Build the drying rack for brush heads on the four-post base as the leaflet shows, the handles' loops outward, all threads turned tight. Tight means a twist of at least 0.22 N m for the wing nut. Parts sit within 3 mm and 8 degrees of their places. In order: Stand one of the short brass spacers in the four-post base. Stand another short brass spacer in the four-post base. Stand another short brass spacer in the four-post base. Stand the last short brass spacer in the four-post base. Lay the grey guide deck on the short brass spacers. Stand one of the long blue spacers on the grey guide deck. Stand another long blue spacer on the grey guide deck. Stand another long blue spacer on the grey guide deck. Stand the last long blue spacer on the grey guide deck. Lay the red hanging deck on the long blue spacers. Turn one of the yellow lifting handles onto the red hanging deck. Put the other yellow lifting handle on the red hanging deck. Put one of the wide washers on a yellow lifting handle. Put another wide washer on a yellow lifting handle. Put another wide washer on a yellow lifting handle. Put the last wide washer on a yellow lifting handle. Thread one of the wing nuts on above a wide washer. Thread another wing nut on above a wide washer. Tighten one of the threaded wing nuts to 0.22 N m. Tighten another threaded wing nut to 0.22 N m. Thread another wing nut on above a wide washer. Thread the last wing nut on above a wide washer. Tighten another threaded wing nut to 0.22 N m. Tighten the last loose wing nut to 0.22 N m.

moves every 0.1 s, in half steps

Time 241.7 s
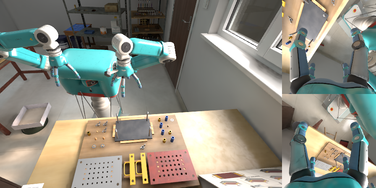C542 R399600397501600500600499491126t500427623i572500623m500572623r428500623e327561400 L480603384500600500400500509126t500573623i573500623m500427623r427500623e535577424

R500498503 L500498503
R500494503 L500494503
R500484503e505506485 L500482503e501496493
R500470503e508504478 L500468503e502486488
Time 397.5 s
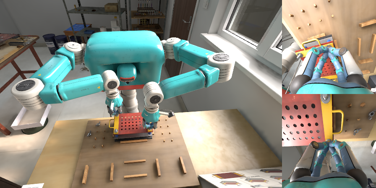C542 R469636365502600500434501575003t500492622i509500623m500508623r491500623e399581340 L512635345500600500547500412002t500508623i509500622m500493622r495500620e579566368

R498504500500610502500 L498502500500610500500
R498504500500610502500 L496502499500610500500e500500500
R498504500500610500500 L496502499500610500500
R498504500498610500500 L496502499500608500500
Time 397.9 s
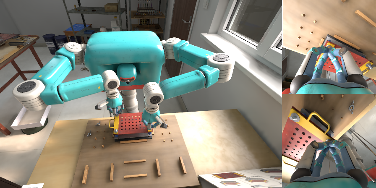C542 R469636365502600500508500600003t500492622i509500623m500508623r491500623e399583341 L512635345500600500469501405002t500508622i509500622m500493622r495500620e579566367

R498504500500610502500 L496502501500610502500
R498504500500610502500 L496502501500610502500
R496504499500610500500 L496502501500610502500
R496504499500610500500 L496502501500610502500
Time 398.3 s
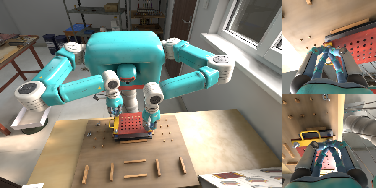C542 R469636365502600500577499563003t500492622i509500623m500508623r491500623e399585341 L512635345500600500410500456002t500508622i509500622m500493622r495500620e580568368

R496504499500610502500 L496502501500608500500
R496504499500608502500 L496502501500608500500
R496504499500610500500 L496502501502610500500e500500498
R496504501500610500500 L496502501502610502500
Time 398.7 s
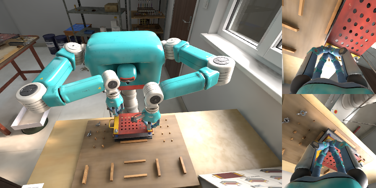C542 R469636365501600500599498489003t500492622i509500623m500508623r491500623e400587341 L512635345500600500406500534002t500508622i509500622m500493622r495500620e580569367

R496504501500610500500 L495502503500610502500
R496504501502610502500 L497502504500610500500
R496504501502610500500 L497502504502610500500
R496504501500610500500 L498502502502610500500
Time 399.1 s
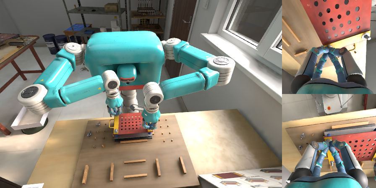C542 R469636365502600500561499421003t500492622i509500623m500508623r491500623e400589341 L512635345500600500459500591002t500507622i509500622m500493622r495500620e580570367

R496504501500610502500 L498502502500610500500
R498504502502610502500 L497502504500610500500
R498504502502610500500 L498502502502608500500e500500500
R498504502500602500500e499524506 L498502502502602500500
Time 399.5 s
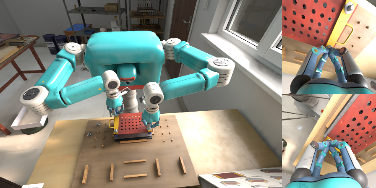C542 R469636365501600500485500401003t500492622i509500623m500508623r491500623e400591342 L512635345500600500537500593002t500508622i509500622m500493622r495500620e580570368

R498504502500564500500 L498502502500566500500
R498504502500526500500
hold
hold
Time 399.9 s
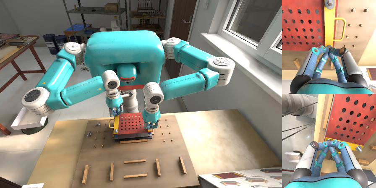C542 R469636365501600500457500410003t500492622i509500623m500508623r491500623e400593342 L512635345500600500562500578002t500508622i509500622m500493622r495500620e580571368

R498488502502456500500e497462493 L498488500500458500500t500491494
R498474502502414500500t500505497i489500493m500489493r512500493e497442492 L498474500500414500500t500495496i491500494m500509494r504500497
R498472502500398500500t500497500i498500498m500499498r501500498 L500474498500396500500t500502500i500500499m500500499r496500501
R498484502500396500500t500491502i508500501m500509502r493500501 L500484500500394500500t500507501i508500502m500492501r491500503
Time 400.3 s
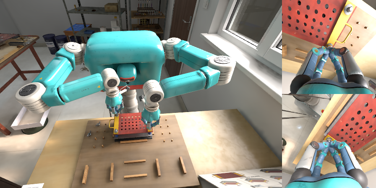C542 R468632365501600500507500400000t500493621i507500622m500506621r492500622e400586341 L511632345500600500517500599002t500508622i507500621m500493622r494500620e580568368

R500496500500394500500i508500501m500509502r492500501 L502498500500394500500t500507501i508500502r491500503
R502498500500396500500 L500498500500396500500m500494501
R500496502500396500500m500504501 L500496502500394500500i504500501e502488502
R500496502500394500500 L500496502500394500500r498500501
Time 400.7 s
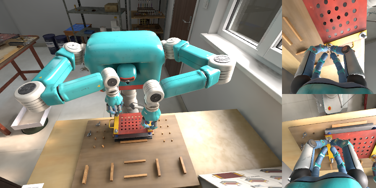C542 R468632365501600500575499434016t500485623i514500623m500514623r485500623e400584341 L511632345499600500441499581016t500515623i514500623m500486623r486500623e580567368

R500498502500394500500 L500498502500396500500
R500498502500394500500 L500498502500394500500
R500498502500396500500 L500498502500396500500
R500498502500396500500 L500496502500396500500
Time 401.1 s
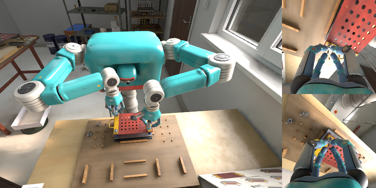C542 R468632365501600500600499507016t500485623i515500623m500515623r484500623e400584340 L511632345499600500401499516017t500515623i515500623m500485623r485500623e580566368

R500498502500396500500e496488499 L500496502500394500500
R500498502500396500500 L500498502500394500500
R500498502500394500500 L498498502500396500500
R500498502500396500500 L500498502500396500500e494490499
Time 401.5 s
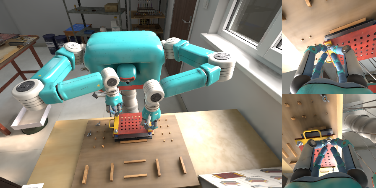C542 R468632365501600500565499576016t500485623i515500623m500515623r484500623e400582340 L511632345499600500419500441017t500515623i515500623m500485623r485500623e580565368

R500496502500396500500 L500498500500396500500
R500498502500394500500 L500498502500394500500
R500498502500394500500 L500498502500394500500
R500498500500396500500 L500496502500394500500
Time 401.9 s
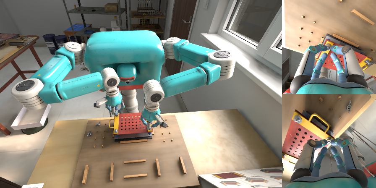C542 R468632365501600500493500600016t500485623i515500623m500515623r484500623e399581341 L511632345499600500485500401017t500515623i515500623m500485623r485500623e579563368

R500498502500396500500 L500496502500396500500e498486502
R500496502500396500500 L500498502500396500500
R500496502500394500500 L500498502500396500500
R500500502500402500500 L500500502500402500500
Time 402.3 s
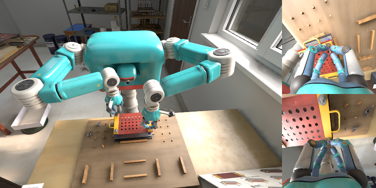C542 R468632365501600500425500566016t500485623i515500623m500515623r484500623e400580340 L512632345499600500559500419017t500515623i515500623m500485623r485500623e579561368

R500512502500440500500 L500510502500438500500
R500524502500486500500 L500522502500486500500
R500518502500542500500 L500518502500544500500
R500504502500588500500 L500506500500588500500
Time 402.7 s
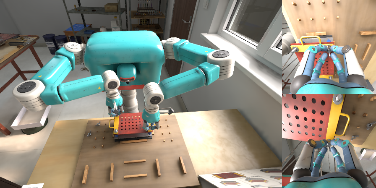C542 R469636365501600500417500555017t500485623i515500623m500515623r484500623e400583341 L511636345499600500568500427017t500515623i515500623m500485623r485500623e578563368

R498498502500608500500 L500498500500606500500e502502500
R498498500498612500500 L500498500500610500500
R498498500498612500500 L500498500498612500500
R500500500500612500500 L500498500498614500500i499500500
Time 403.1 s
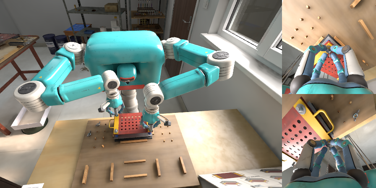C542 R468636365501600500483500599017t500485623i515500623m500515623r484500623e399585341 L511636345499600500494500400017t500515623i516500623m500485623r485500623e579564368

R500500502500612500500 L500498500498612500500
R498498502500612500500 L500498500500612500500
R500498502500612500500 L500498500500612500500
R500498500500612500500 L498498500500610500500
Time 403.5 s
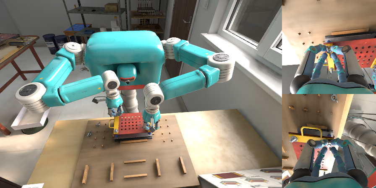C542 R468636365501600500562499578017t500485623i515500623m500515623r484500623e399587341 L512636345499600500422500437017t500515623i515500623m500485623r484500624e579566368

R500498500500612500500t500499500 L498496502498612500500e500502500
R500498502500610500500 L498498502498612500500
R500498502500612500500 L498498500500612500500r501500499
R500498500500612500500 L498498502500612500500i501500500
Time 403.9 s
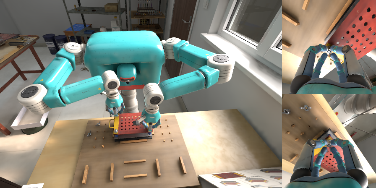C542 R468636365501600500600499507018t500484623i515500623m500516623r484500623e400589341 L512636345500600500401500515017t500515623i515500623m500485623r484500624e579567368

R500498500500612500500m500499499 L500498502500612500500
R500498500500612500500 L500498502500612500500r502500499
R498498500500612500500 L500498500500612500500e500500498
R498498500498612500500t500501501 L500498500500612500500
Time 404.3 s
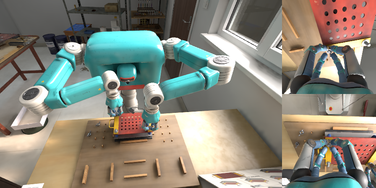C542 R469636365501600500572500431018t500484623i515500623m500515623r484500623e400591342 L512636345499600500445499584017t500515623i515500623m500485623r484500623e580568368

R498498502498612500500e500490498 L500496500500612500500
R498498502500612500500t500501500 L500498500498612500500
R500498500500612500500 L500498500498612500500r503500499
R500498502500612500500 L500496500500612500500
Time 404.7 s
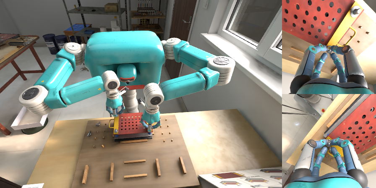C542 R469636365501600500497500400018t500484624i515500623m500515623r484500623e400591341 L512636345499600500526500597017t500515623i516500623m500485623r485500623e580569368

R498498502500612500500 L498496500500612500500r502500500e496498497
R498498502500604500500 L498498500498604500500i499500500
R500498502500566500500t500501499 L498496502498566500500
R500498502500524500500m500500501 L498496502500524500500
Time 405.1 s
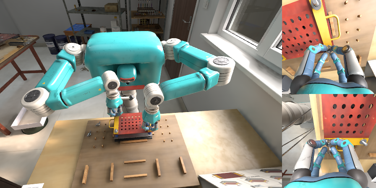C542 R468636365501600500434501425017t500484623i515500623m500515623r484500623e400593342 L512636345499600500581501558017t500515623i516500623m500485623r485500623e580569368

hold
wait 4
Lr500500499
hold
hold
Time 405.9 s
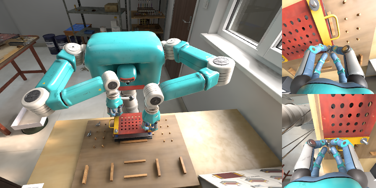C542 R468636365501600500433501426018t500484623i515500623m500515624r484500623e400593342 L512636345499600500582500557017t500515623i515500623m500485623r485500623e580570367

R500484502500454500500t500502499 L498482500500454500500
R500472502500408500500m500500499 L498470500500408500500
R500476502500392498500t500501500e498470498 L500476502500390500500r501500500
R500490502500390500500t500499501 L502490502500390500500
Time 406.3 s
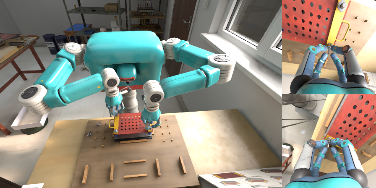C542 R468632365501600500490500401016t500486622i515500623m500515623r484500623e400589341 L511632345499600500532500595017t500515623i515500623m500485623r485500623e580567368

R500496500500388500500 L500498502500388500500r500500501
R500498502500388500500m500500501 L500500502502388500500
R500498502500388500500 L500496502500388500500e496492499
R500498502500388500500 L502496502500388500500
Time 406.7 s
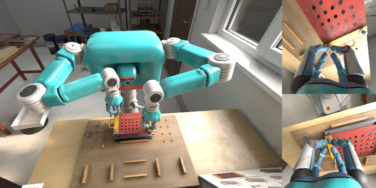C542 R468633365501600500568499426017t500485623i515500623m500515623r484500623e400587341 L511632345500600500450500587017t500515623i515500623m500485623r485500623e580566368

R500498502500390500500 L500496502500390500500
R500498502500390500500 L500498502500390500500e494490499
R500496502500388500500 L500498500500388500500
R500496502500388500500 L500498502500388500500
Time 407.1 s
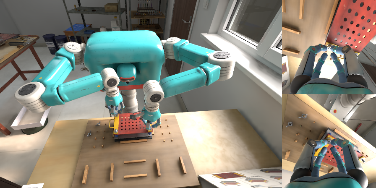C542 R468633365501600500600499500017t500485623i515500623m500515624r484500623e400585341 L511633345500600500402499522017t500515623i515500623m500485623r485500623e579564368

R500498502500388500500 L500498502500388500500
R500498500500390500500 L500496502500390500500e496484501
R500498502500390500500 L500496502500390500500
R500496502500388500500 L500496502500388500500
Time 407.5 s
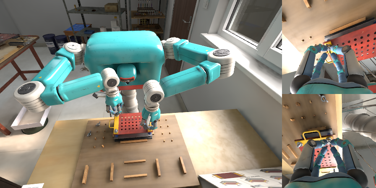C542 R468633365501600500567499574017t500485623i515500623m500515624r484500623e400584341 L511632345500600500418500443017t500515623i515500623m500485623r485500623e578561368

R500496502500388500500 L500498502500388500500
R500498500500390500500 L500498502500390500500
R500498502500388500500 L498496502500388500500
R500498502500388500500 L500496502500388500500e494484501
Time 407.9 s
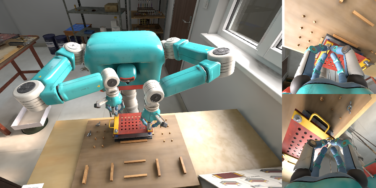C542 R468633365501600500490500600017t500485623i515500623m500515624r484500623e400583341 L511632345499600500487500401017t500515623i515500623m500485623r485500623e578560368

R500498502500388498500 L500498502500388500500
R500496502500388498500 L500498502500388500500
R500496502500390500500 L500498502500390500500
R500500502500396500500 L500500500500396500500
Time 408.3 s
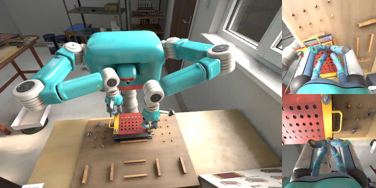C542 R468633365501600501420500560017t500485623i515500623m500515624r484500623e399582341 L511633345500600500565500424017t500515623i515500623m500485623r485500623e577557368

R500512502500434500500 L500510502500434500500
R498524502500482500500 L500522502500482500500
R500518502500542500500 L500518502500542500500e497512495
R500504502498588500500 L500504500500588500500e500508498
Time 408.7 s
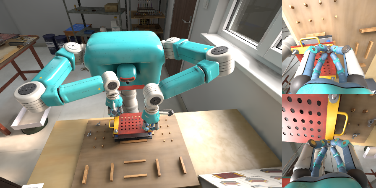C542 R468636365501600501422500563017t500485623i515500623m500515624r484500623e399585341 L511636345500600500562500421017t500515623i515500623m500485623r485500623e576558368

R500498502498608500500 L500498502500608500500
R500498502500612500500 L498496502500612500500
R500498500500614500500 L498498500500614500500
R500498500500610500500 L500498502500612502500
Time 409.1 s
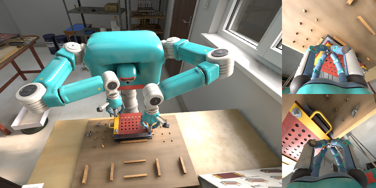C542 R468636365501600500495500600017t500485623i515500623m500515624r484500624e399587341 L511636345500600501483500401018t500515623i515500623m500484623r485500623e577561368

R500498502500612500500r501500500 L500498502498612502500
R500498500500612500500 L500498502498610500500e502504500
R500498500500612500500r501500499 L500498502500612500500
R500498500500612502500r501500499 L500498500500612500500
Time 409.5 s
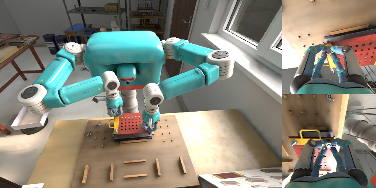C542 R468637365501600500570499571017t500485623i515500623m500515624r485500623e399589341 L511636345499600501416500446018t500515623i515500623m500484623r485500623e578563368

R500496500500612502500 L502498500498612500500m500501500
R498496500500612500500 L500498500498612500500
R498498502500612500500 L500496498500612500500
R498498502500612500500i499500500 L500498498500612500500e500500500
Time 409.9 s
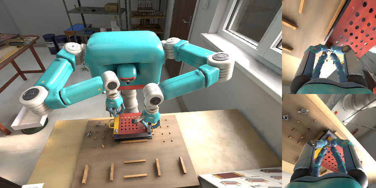C542 R468636365501600500600499496017t500485623i516500623m500515624r485500623e399591342 L511636345499600501403499526017t500515623i515500623m500485623r485500623e579565368

R500498502500612500500 L500498500498610500500
R500498502500612500500e500486498 L498496500498612500500
R498498502500610502500r501500500 L498498500500612500500
R498498500500612502500 L498498500500612500500
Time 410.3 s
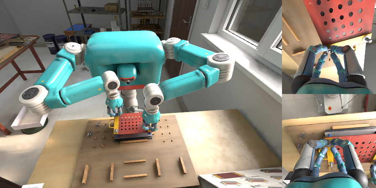C542 R468636365501600500564500423017t500485623i516500623m500515624r485500623e400590341 L512637345500600500455500589017t500515623i515500623m500485623r485500623e579566367

R500498502500612500500 L498498500500612500500
R500498502500612500500 L498498500500612500500
R500498502500612500500 L498498502500612500500
R500498502498612500500e498486498 L500498502500612500500
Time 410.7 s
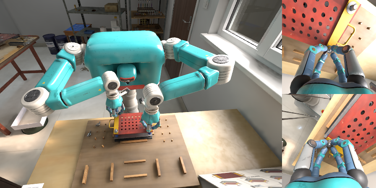C542 R468637365501600501486501401017t500485623i516500623m500515624r485500623e400593342 L511637345500600500536500593017t500516623i515500623m500485623r485500623e579568367

R500498502498612500500e497478495 L500498502500612500500t500499500
R500498500500604500500 L500496502500604500500
R498498500500564500500 L500498500500564500500m500499500
R498498500500524500500i498500499 L500498500500524500500
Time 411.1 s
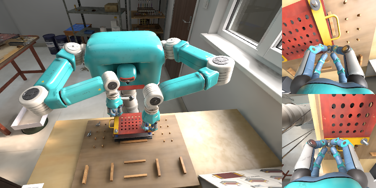C542 R468637365501600500432501426017t500485623i516500623m500515624r485500623e400591341 L511637345500600501582500557018t500516623i515500623m500485623r485500623e579569367

hold
hold
R500484502500454500500r499500500 L500482500500452500500t500498500e500486502
R500470502500406500500 L500470500500406500500e501472504
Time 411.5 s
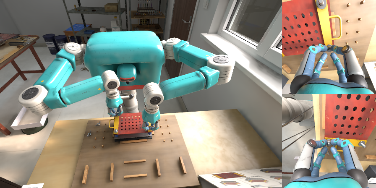C542 R468635365501600500451501413017t500485623i515500623m500515624r485500623e400590341 L511634345500600501567500574017t500515623i515500623m500484623r485500623e579568367

R500476502500390500500 L500476502500390500500
R500490502500390500500i501500500 L500492502500390500500t500501500
R500498502500388500500 L500498502500388500500
R500498502500388500500 L500498502500388500500
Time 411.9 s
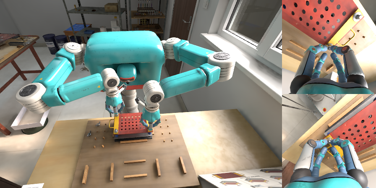C542 R468633365501600500531500405017t500485623i515500623m500515624r484500623e400587341 L511633345499600500490500600017t500515623i515500623m500484623r485500623e579565368

R500498502500388500500r501500500 L500496502500390500500e500486502
R500498502500388500500 L500496502500388500500
R500496502500390500500 L500496502500388500500
R500496502500388500500 L500498502500388500500
